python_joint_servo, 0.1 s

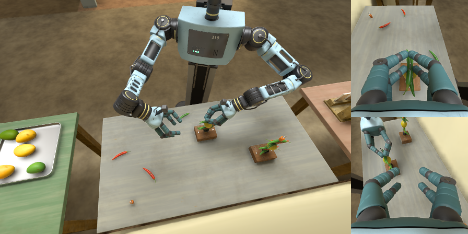R joints 68 14 -26 58 84 -100 28, 589 -66 1126, -6 76 -64, 100 8 0, 38, tips 19 -27 131, 19 27 131, -19 27 131, -19 -27 131. L joints 49 61 -55 122 88 -47 70, 461 74 1033, 29 -74 -61, -93 -37 0, 0, tips 18 4 131, 19 -9 130, -19 -12 131, -19 14 131. Torso joints 734. Base. Camera 889 -1 1719, -51 -11 -86, -21 98 0
right.servo_j([1.185, 0.249, -0.457, 1.006, 1.466, -1.752, 0.490])
right.gripper.move(0.038)
right.move_thumb(0.019, -0.027, 0.131)
right.move_index(0.019, 0.027, 0.131)
right.move_middle(-0.019, 0.027, 0.131)
right.move_ring(-0.019, -0.027, 0.131)
left.servo_j([0.849, 1.067, -0.957, 2.133, 1.544, -0.827, 1.221])
left.gripper.move(0.000)
left.move_thumb(0.018, 0.004, 0.131)
left.move_index(0.019, -0.009, 0.130)
left.move_middle(-0.019, -0.012, 0.131)
left.move_ring(-0.019, 0.014, 0.131)
torso.move(0.734)
base.move(0.000, 0.000, 0.000)

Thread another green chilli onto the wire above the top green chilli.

left.servo_j([0.852, 1.068, -0.954, 2.134, 1.547, -0.831, 1.224])
left.gripper.move(0.026)
left.move_thumb(0.018, 0.025, 0.132)
left.move_index(0.019, -0.025, 0.131)
left.move_middle(-0.019, -0.024, 0.132)
left.move_ring(-0.019, 0.025, 0.132)
